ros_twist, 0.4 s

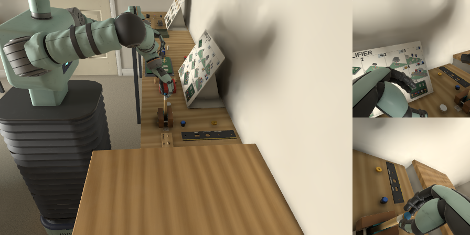R 467 -45 149, 0 -1 -100, 64 -77 1, 16, tips 13 25 105, 20 53 105, 6 54 105. L 425 226 243, 0 -64 -77, -100 0 0, 44, tips 12 -11 105, 20 -68 106, 5 -68 106. Base. Camera 429 -927 673, 8 80 -59, 100 -7 3

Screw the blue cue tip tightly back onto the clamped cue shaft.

right_twist: {linear: {x: -0.001, y: -0.003, z: -0.002}, angular: {x: 0.02, y: 0.00, z: 2.04}}
right_gripper: {position: 0.015}
right_thumb: {thumb_x: 0.000, thumb_y: 0.000, thumb_z: 0.000}
right_index: {index_x: 0.000, index_y: 0.000, index_z: 0.000}
right_middle: {middle_x: 0.000, middle_y: 0.000, middle_z: 0.000}
left_twist: {linear: {x: 0.000, y: 0.000, z: 0.000}, angular: {x: 0.00, y: 0.00, z: 0.00}}
left_gripper: {position: 0.044}
left_thumb: {thumb_x: 0.000, thumb_y: 0.000, thumb_z: 0.000}
left_index: {index_x: 0.000, index_y: 0.000, index_z: 0.000}
left_middle: {middle_x: 0.000, middle_y: 0.000, middle_z: 0.000}
cmd_vel: {linear: {x: 0.000, y: 0.000}, angular: {z: 0.000}}
